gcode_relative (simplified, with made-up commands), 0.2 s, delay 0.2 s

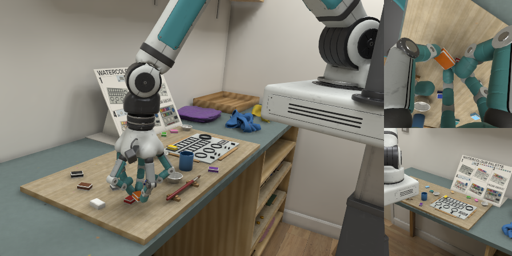R 332 424 60, 0 1 -100, 97 -25 -1, 24, tips 0 -31 147, 26 -8 108, 8 12 147, -8 12 147, -26 -8 109. Base. Camera -187 875 406, 62 -74 -27, -75 -65 9

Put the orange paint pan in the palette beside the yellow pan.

G91 G1 X30.7 Y-48.3 Z3.5 A-0.3 B0.0 C3.6 S9.5
